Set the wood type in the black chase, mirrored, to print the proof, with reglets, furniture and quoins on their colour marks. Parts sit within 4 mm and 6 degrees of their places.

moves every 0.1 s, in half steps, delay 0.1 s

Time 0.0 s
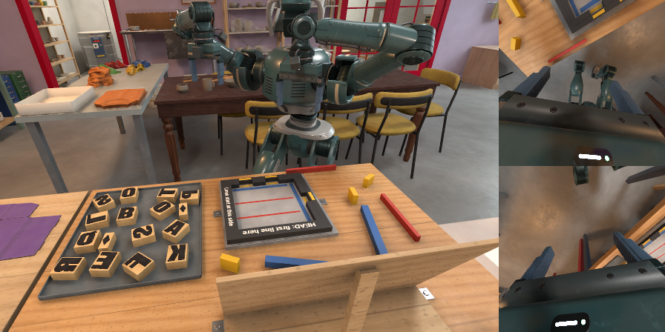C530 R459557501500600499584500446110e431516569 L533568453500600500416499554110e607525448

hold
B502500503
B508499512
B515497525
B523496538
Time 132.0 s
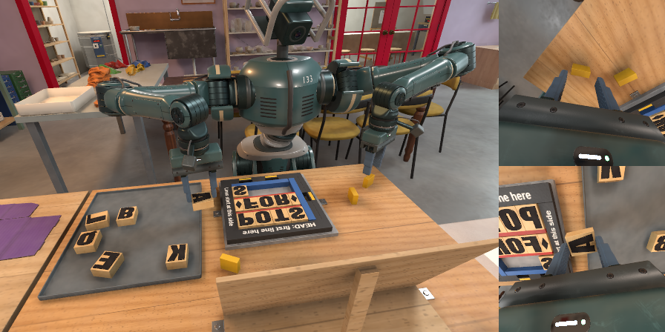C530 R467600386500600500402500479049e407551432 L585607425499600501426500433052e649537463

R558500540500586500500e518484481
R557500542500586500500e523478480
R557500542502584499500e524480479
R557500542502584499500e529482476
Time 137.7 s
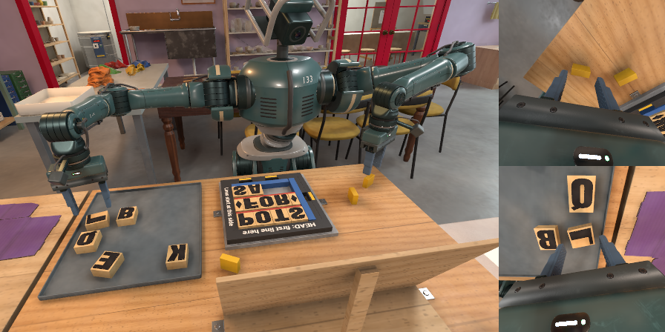C530 R397607386500600500408500461062e393561460 L585607425499600501426500433052e649537463

R500510500
R500522500
R500530500
R500528500
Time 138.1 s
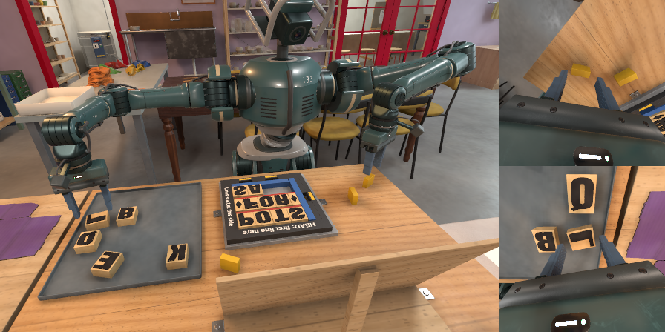C530 R397610386500600500408500461062e393561460 L585607425499600501426500433052e649537463

R500520500
R500512500500500500482
hold
R500502500
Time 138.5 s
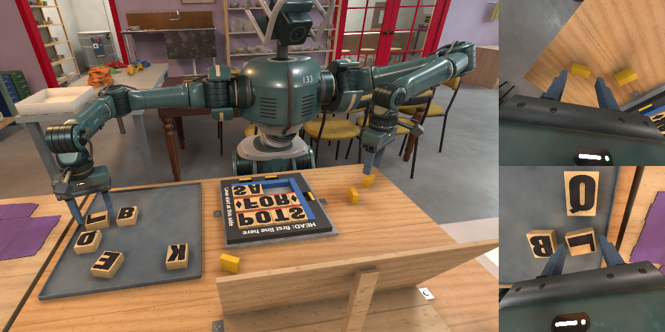C530 R397614385500600500408500461056e393561460 L585607425499600501426500433052e649537463

hold
R500498500
R500484500
R506464501500502500493
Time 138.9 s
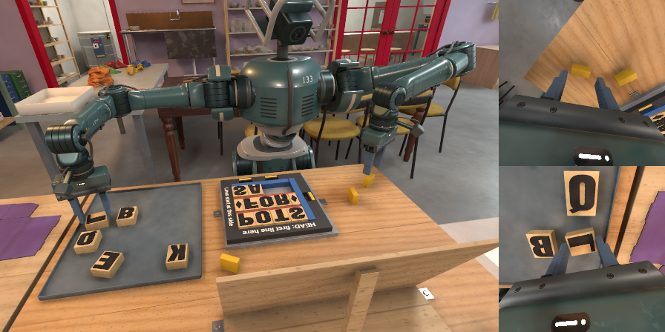C530 R397614386500600500408500461049e393561460 L585607425499600501426500433052e649537463

R525444505500512500500
R551434512500524500500
R580450519500536500500
R599474523502546499500
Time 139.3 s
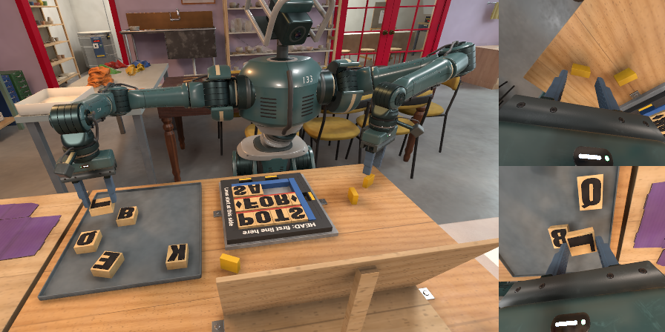C530 R405602387499600499404499474049e393561460 L585607425499600501426500433052e649537463

R608492524502550499500
R610500525501550497500e504486485 Le500500500
R610502525501550497500
R609500526501552497500
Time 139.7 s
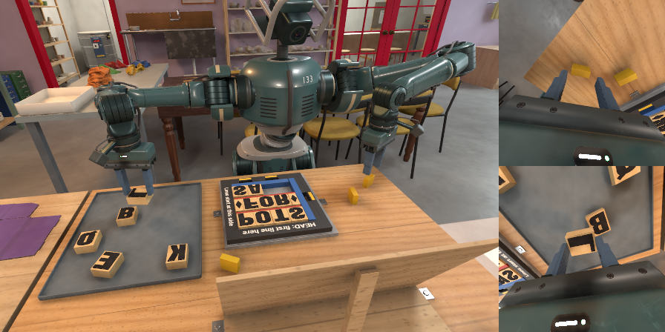C530 R425600392499600500400499505049e394559458 L585607425499600501426500433052e649537463

R609502526502552499500
R609500526502550499500
R609500523502550499500
R609500523501552497500
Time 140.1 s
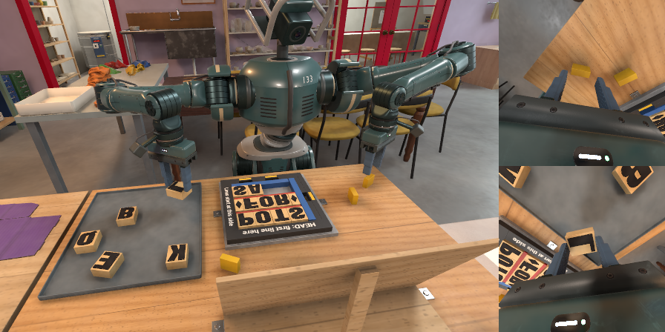C530 R452600398500600500411500546049e397555450 L585607425499600501426500433052e649537463

R608500524499552498500e540462437
R607500527500552500500e548460432
R608500524500552500500e559464427
R609502523502550499500e568468426
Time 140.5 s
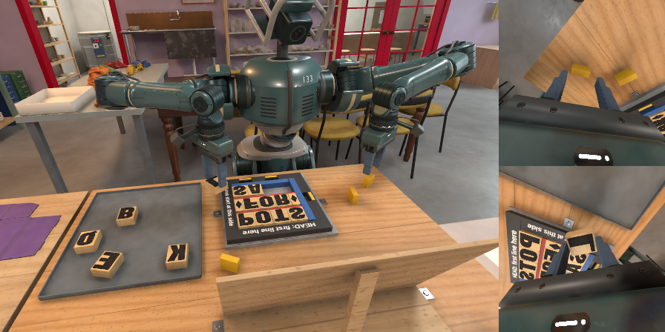C530 R476600403499600499435500576049e406548436 L585607425499600501426500433052e649537463

R607500523502550499500e579464431
R607500523500552500500
R600506520499548498500
R587514519499542498500
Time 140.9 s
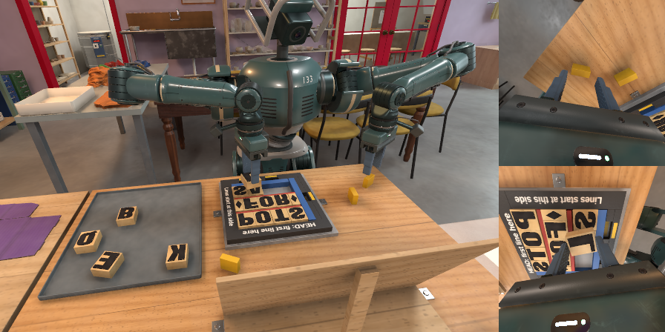C530 R497600407499600499463500593049e423540420 L585607425499600501426500433052e649537463

R559520513501528497500e559482473
R529522507502516499500e538458496
R508512502e519460507
Re506482506
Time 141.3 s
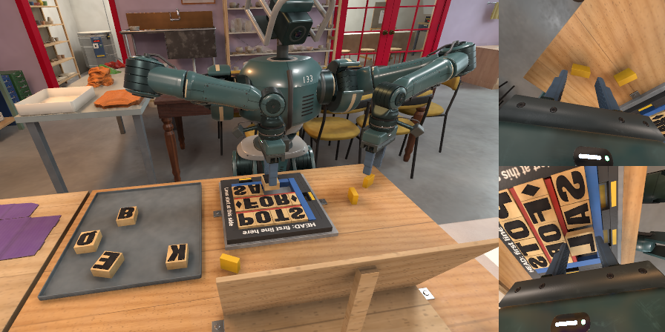C530 R510604411500600499485501599049e437534414 L585607425499600501426500433052e649537463

R499500498
hold
R500500500
R500506500e504494502
R498512501498500501500e507488503
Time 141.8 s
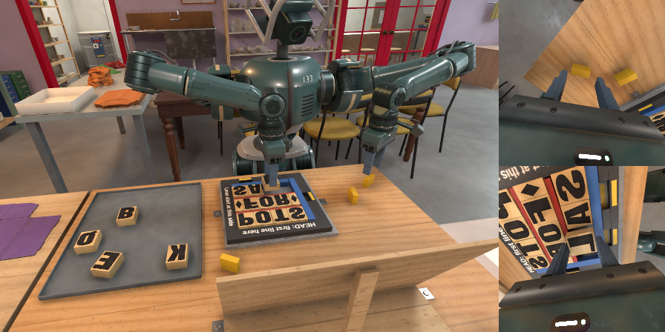C530 R510604410500600499485501599049e438532415 L585607425499600501426500433052e649537463

R498520501e511486502
R498526501e511484502
R498524501e508488502
R496518501e503494501
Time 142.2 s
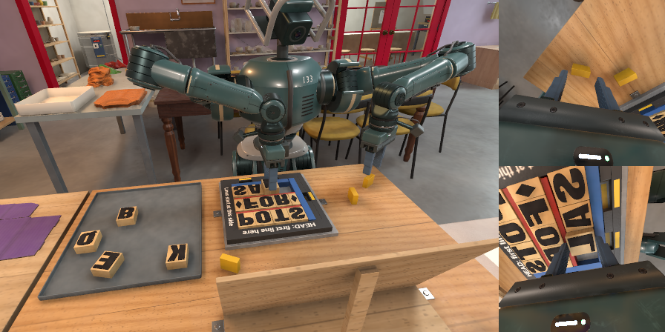C530 R510609411499600499485501599049e440529415 L585607425499600501426500433052e649537463

R496512501e503496501
R498508501500500500510e503496501
R500504500500500500503e503496501
hold
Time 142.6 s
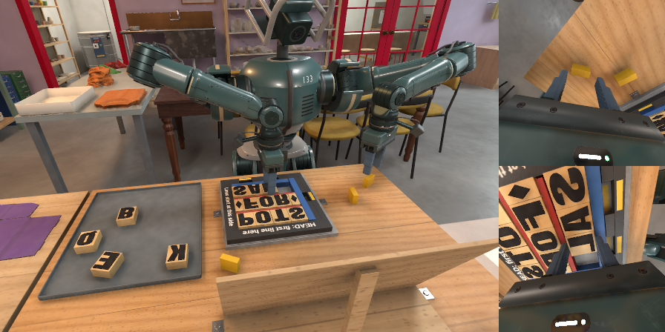C530 R510612411500600499485501599049e441528415 L585607425499600501426500433052e649537463

hold
hold
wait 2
R500484500
R495470496500502500500
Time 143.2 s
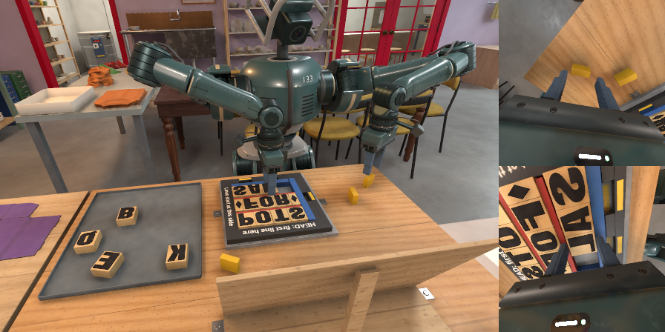C530 R510612411500600499485501599052e441528415 L585607425499600501426500433052e649537463

R473458482500504500500
R451456466500504500510
R430468453500506500500
R418486446500508500500
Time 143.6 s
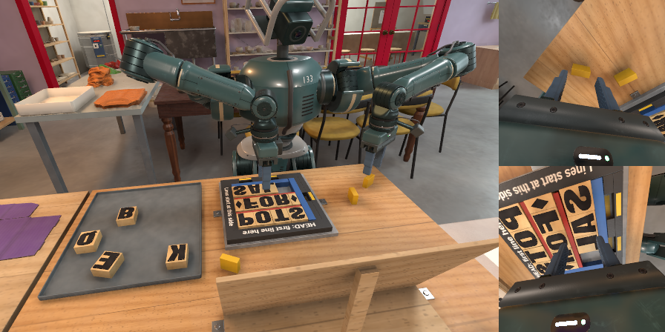C530 R506605408500600499487501599052e434526420 L585607425499600501426500433052e649537463

R416496443500508500500
R415500441500508500500
R413500442500508500500
R413500442500510500500e462518530
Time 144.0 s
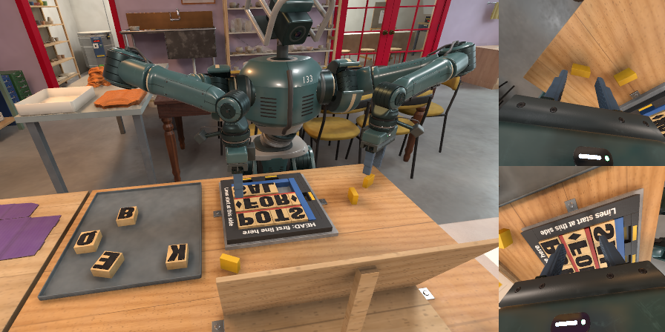C530 R486602395500600499493501600062e419532427 L585607425499600501426500433052e649537463

R415500441499510503500
R417500440499508503500
R415500441498508501500e474534512
R413500442498508501500e478534510
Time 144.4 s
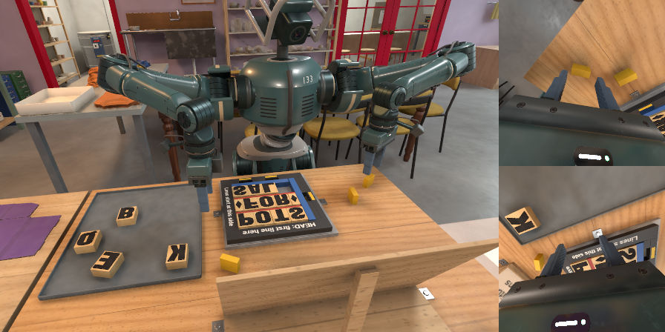C530 R469602384500600499499501600062e412536432 L585607425499600501426500433052e649537463

R413500442500508500500e489520505
R417500440500508500500
R415500441498508501500
R415500441498508501500
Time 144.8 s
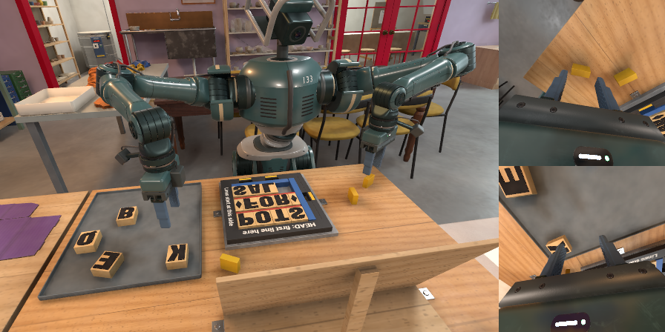C530 R450602371500600500505500600062e409542434 L585607425499600501426500433052e649537463

R415500441498510501500
R418504442498510501500
R424510447498508501500
R436518454500506500500
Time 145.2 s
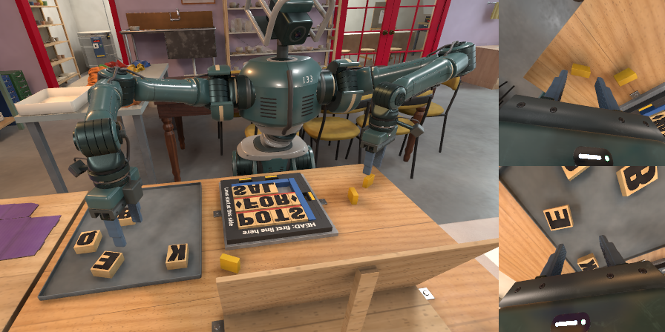C530 R429602357500600500513500599062e411544430 L585607425499600501426500433052e649537463

R458522470
R483520485
R496512493
hold
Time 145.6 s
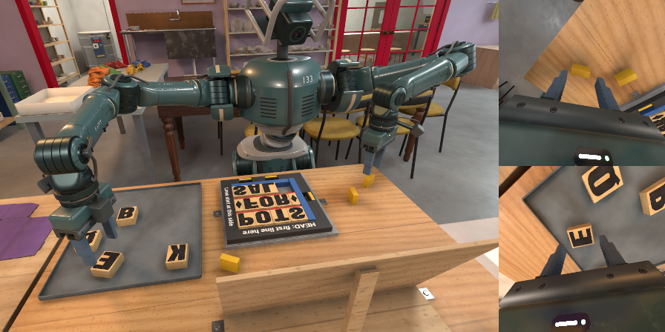C530 R419606351501600500516500599062e414547425 L585607425499600501426500433052e649537463

hold
hold
hold
hold
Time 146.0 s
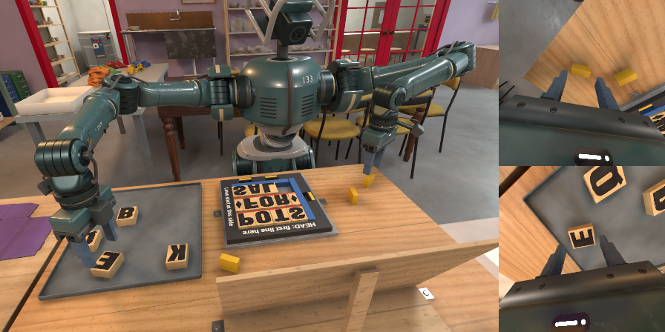C530 R419607350500600500515500599062e415547425 L585607425499600501426500433052e649537463

R500512500
R501524502
R501530502501502502500
R500528500
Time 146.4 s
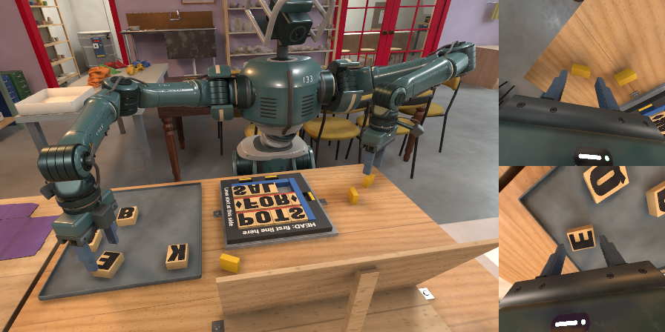C530 R419610350500600500516500599062e414548425 L585607425499600501426500433052e649537463

R501520502
R500512500500500500482
R500506500
hold
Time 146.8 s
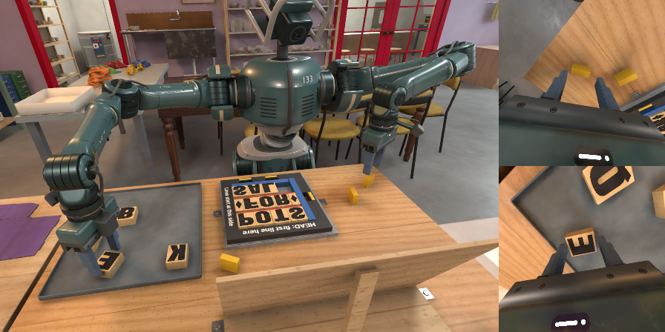C530 R419614350499600500516500599053e414550425 L585607425499600501426500433052e649537463

hold
R500498500
R500484500500500500493
R503468501500496500500e502480506
R518446509500482500500
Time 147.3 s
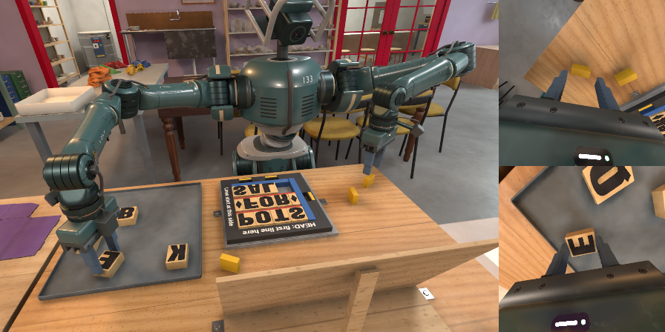C530 R419614351499600500516500599049e414549425 L585607425499600501426500433052e649537463

R539434522500464500500
R558448536500444500500
R572472546500430500500
R578490549502422499500
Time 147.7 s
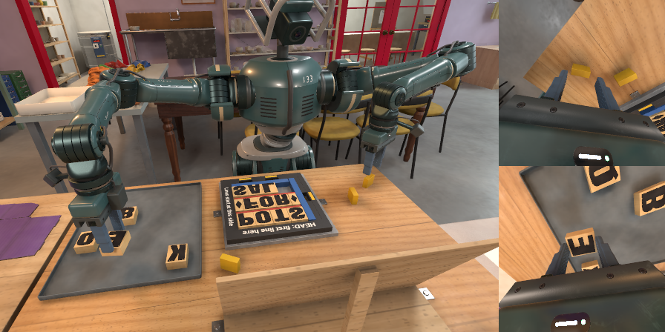C530 R427601355499600500490500600049e412544429 L585607425499600501426500433052e649537463

R581498549502420499500
R581500549502422499500
R579500550502422499500e497492507
R579500550502422499500e503490501
